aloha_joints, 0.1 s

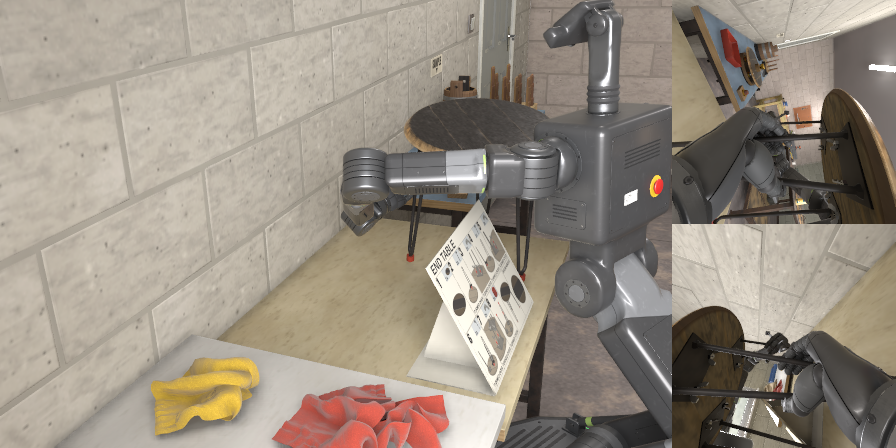R joints 33 38 -27 83 143 -73 22, 448 -138 249, -55 76 33, 76 63 -17, 29, tips -6 14 120, 20 58 122, 4 58 121, -12 66 122, -26 103 103. L joints 96 47 -129 89 41 67 154, 448 102 285, -53 -73 43, -74 64 19, 42, tips -12 1 119, 22 -57 122, 5 -55 121, -12 -60 121, -23 -90 105. Torso joints 246. Base. Camera -726 1328 818, 73 -58 -37, -63 -77 -4
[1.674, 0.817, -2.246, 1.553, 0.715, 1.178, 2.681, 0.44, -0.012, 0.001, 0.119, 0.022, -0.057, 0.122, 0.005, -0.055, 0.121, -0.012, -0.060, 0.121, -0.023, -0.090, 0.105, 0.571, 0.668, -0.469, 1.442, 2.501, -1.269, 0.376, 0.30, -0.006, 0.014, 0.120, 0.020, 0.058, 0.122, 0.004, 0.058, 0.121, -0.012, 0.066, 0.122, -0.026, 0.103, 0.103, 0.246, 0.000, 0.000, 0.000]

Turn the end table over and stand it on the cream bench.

[1.667, 0.780, -2.243, 1.535, 0.717, 1.175, 2.710, 0.27, 0.016, -0.058, 0.110, 0.021, -0.045, 0.117, 0.004, -0.055, 0.120, -0.012, -0.056, 0.120, -0.028, -0.076, 0.109, 0.573, 0.676, -0.475, 1.439, 2.482, -1.259, 0.378, 0.13, 0.016, 0.054, 0.112, 0.020, 0.051, 0.119, 0.004, 0.058, 0.121, -0.012, 0.066, 0.122, -0.028, 0.099, 0.105, 0.248, 0.000, 0.000, 0.000]
